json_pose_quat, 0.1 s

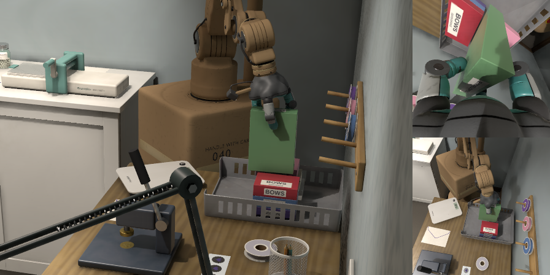R 526 -150 236, 18 18 -97, -71 70 0, 40, tips 0 -37 119, 23 13 117, -24 14 117. Camera 1808 -1233 821, -77 52 -36, 55 83 3
{"arm": {"position": [0.526, -0.150, 0.236], "rotation": [0.120, -0.381, 0.915, 0.050], "gripper": 0.040, "thumb": [0.000, -0.037, 0.119], "index": [0.023, 0.013, 0.117], "middle": [-0.024, 0.014, 0.117]}}

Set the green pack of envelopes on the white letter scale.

{"arm": {"position": [0.521, -0.153, 0.250], "rotation": [0.121, -0.381, 0.915, 0.050], "gripper": 0.025, "thumb": [0.000, -0.016, 0.109], "index": [0.017, 0.001, 0.110], "middle": [-0.017, 0.001, 0.109]}}
